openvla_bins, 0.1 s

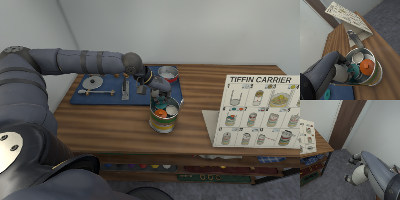R 556 306 24, 18 40 90, 85 -52 6, 26, tips 15 26 124, 24 67 125, 6 67 125, -10 40 66, -21 39 59. L 49 8 569, 2 66 75, -99 14 -10, 2, tips 15 -35 124, 16 -59 125, 6 -45 63, -10 -42 56, -22 -42 51. Head 30 49. Camera 543, 0 -66 -75

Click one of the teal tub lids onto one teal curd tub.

128 128 128 128 128 128 69 128 128 128 128 128 128 128 128 128 128 128 128 128 128 128 128 128 128 128 128 128 0 128 131 129 127 124 129 128 128 128 128 128 128 128 128 128 128 128
